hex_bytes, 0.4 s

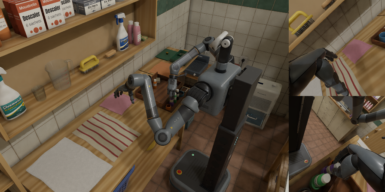R 211 1048 1312, -4 100 -1, -24 -1 -97, 13, tips 17 32 123, 25 60 124, 6 62 125, -14 43 56. L -123 885 1090, 0 100 0, 77 0 -64, 96, tips 17 13 122, 29 -106 123, 6 -107 125, -18 -107 121. Base. Camera 1969, 0 62 78, 100 0 0

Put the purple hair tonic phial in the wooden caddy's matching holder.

7FD7FB857800800800FFF7FA79E81C7FF81F809800831814800800800800800800800800800000800800800800800800800800800800800800800800800
